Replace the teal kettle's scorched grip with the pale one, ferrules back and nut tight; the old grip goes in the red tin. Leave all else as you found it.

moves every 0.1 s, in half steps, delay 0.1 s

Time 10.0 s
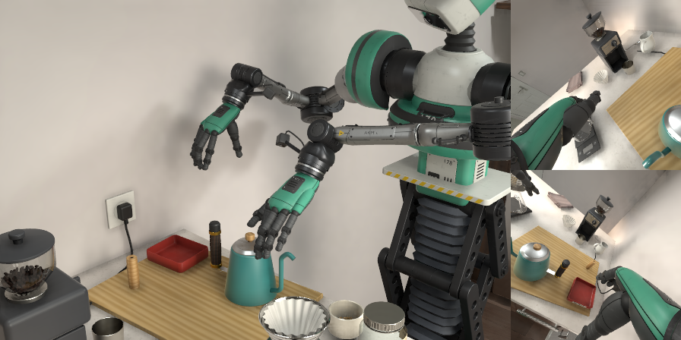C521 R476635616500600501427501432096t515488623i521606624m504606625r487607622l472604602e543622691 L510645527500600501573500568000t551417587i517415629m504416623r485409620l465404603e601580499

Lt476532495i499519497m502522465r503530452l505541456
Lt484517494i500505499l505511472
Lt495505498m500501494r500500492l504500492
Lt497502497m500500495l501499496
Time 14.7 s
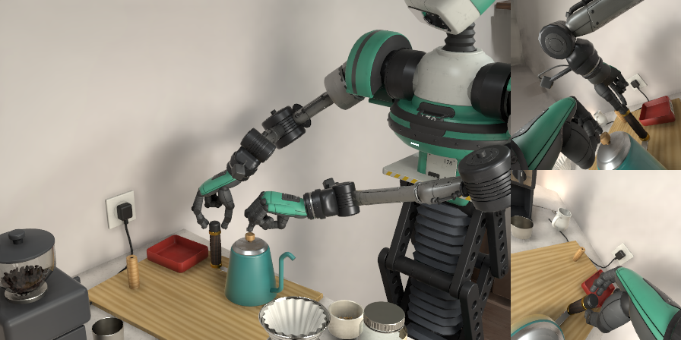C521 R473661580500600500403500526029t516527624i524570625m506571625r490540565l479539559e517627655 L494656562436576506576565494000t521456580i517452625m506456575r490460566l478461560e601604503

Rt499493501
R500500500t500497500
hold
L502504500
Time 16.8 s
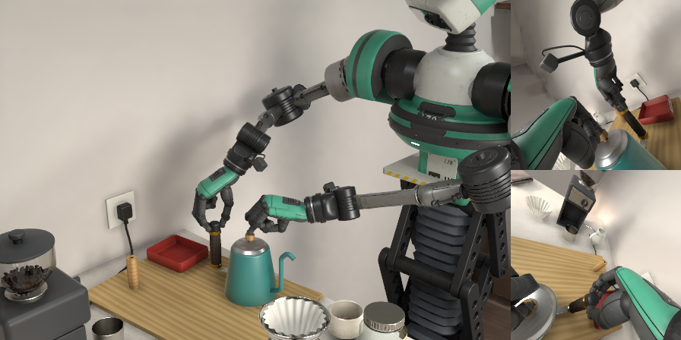C521 R473662580500600501408501460016t516533623i524566626m506562625r490540565l479539559e517616670 L495658562435576505575565494000t521456580i517452624m506456575r490460566l478461560e601605504

R500498498496400499500t504533484i497477491m499482491r500500497l501500497e489418533
R500496498496414499500t504531485r500500497l501500498e490442515
R500496498498420500500t504528487i496480493m499484492r500500497l500500498
R498496498498420500500t504523491i497483495m502489495r500500497l500500498 L500514500
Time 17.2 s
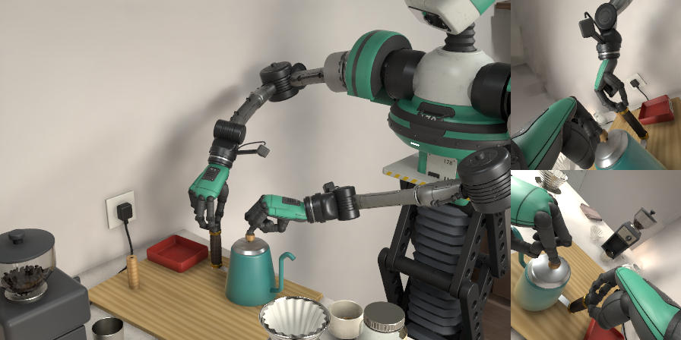C521 R472662580499600501457501410012t514534623i525565625m503557623r490540562l479539556e515601678 L494658562435576506575565494000t521456580i517453624m506456575r490460566l478461560e601605503

R498498498498418498500t504518494i497486496m502496499r500500497l500500498
R499498496500414498500t503513496i496488497m502498500l500501498
R501498496500400500500t502508497i496490497m501500500r500501498l500501498
R501498496500388500500t501505499i497491498m501502501l500501498 L500514498i500502499
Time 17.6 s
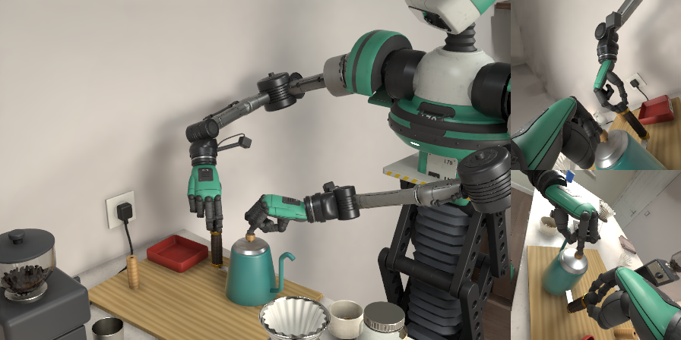C521 R472662580500600500529500404014t516533623i525566626m505558624r491540558l479540553e512609668 L494658563435576505576565494000t521456580i517453624m506456575r490460566l478461560e601605504

R501500496502384500500t500502500i498492498m501503501r499501498
R500500498502384500500t499504499i498490497r499501499l500501499e470506382
R500500500502384500500t500505498i498491497m501502500
R500500502502390500500t500504499i499494499m501501500 Li500501499
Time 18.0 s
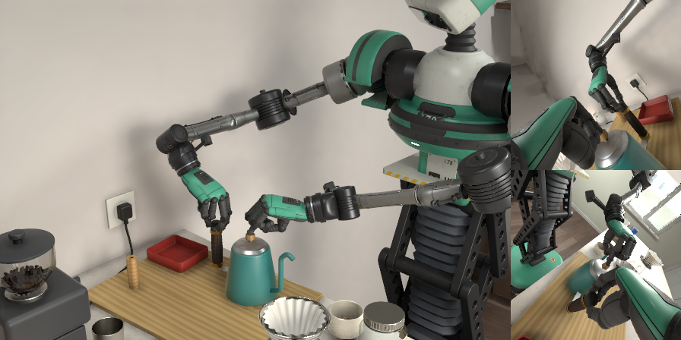C521 R472661579500600499587500451016t515532624i524566626m505559625r490541557l478541551e507613650 L495658563435576506576565494000t521456580i517453624m506456575r490460566l478461560e601605504

R500498502504412501500t501500500i500499500m500499500e487474427
R497498504504448501500t501499500i500501500m499500500l500499500e487466464
R497500506502500500500t501498500m500501500 Li500501499
R495500505500546500500t500497501i499501500m500502500 Li500501499
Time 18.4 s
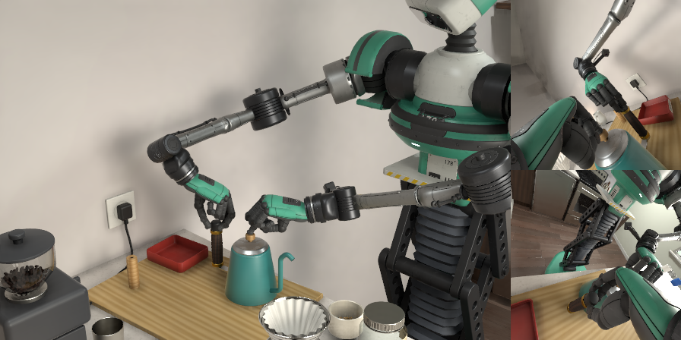C521 R473661578500600500600500498018t516531624i525568626m505560625r490541557l478541551e504608635 L495658562435576506576565494000t521456580i517452624m506456575r490460566l478461560e601605504

R495502505500586500500t500497501i500502500m501503500r500499500e504504578
R497502504500608500500t500495500i499504499m501507499r500500502l501500502 Li500500499
R498500502498618500500m501507500r500499504l501498503
R498498502498620500500i499500499m501507500l501499505 Li500499500
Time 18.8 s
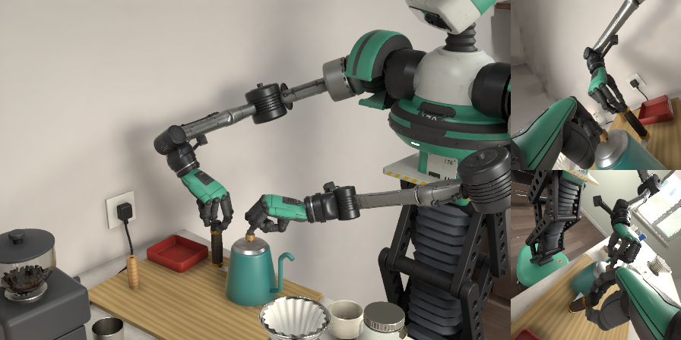C521 R472662579499600501574501432028t516526624i524571625m506567624r490541559l478540553e506608654 L495658563435576506576565494000t521456580i517452624m506456575r490460566l478461560e601605504

R498498500498618500500i500498500m500502501r500499506l500499503
R500498498496614499500l500500502 Li500498500
R502498498496600499500r500501503l500500502
R502496498496586499500t499500501r500500502 Li499498500
